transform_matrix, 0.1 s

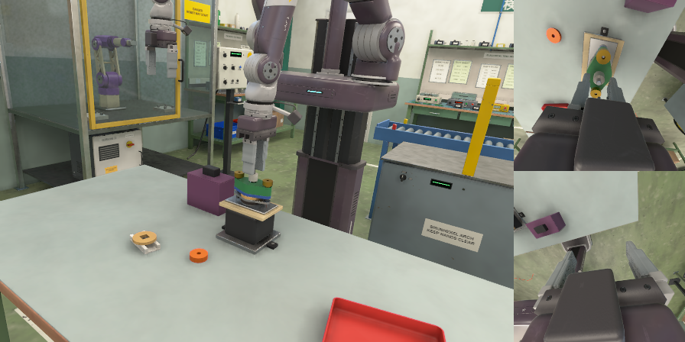R 324 -384 369, 0 -1 -100, 0 -100 1, 94. L 393 69 189, 1 0 -100, -100 -9 -1, 34. Base. Camera 1004 556 438, -75 -59 -31, -63 77 7
right matrix: 1.000 0.000 -0.001 0.324 0.000 -1.000 -0.008 -0.384 -0.001 0.008 -1.000 0.369; gripper: 0.094
left matrix: 0.090 -0.996 0.011 0.393 -0.996 -0.090 -0.002 0.069 0.003 -0.011 -1.000 0.189; gripper: 0.034
base: 0.000 0.000 0.000

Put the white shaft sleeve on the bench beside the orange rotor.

left matrix: 0.090 -0.996 0.010 0.394 -0.996 -0.090 -0.001 0.069 0.002 -0.010 -1.000 0.174
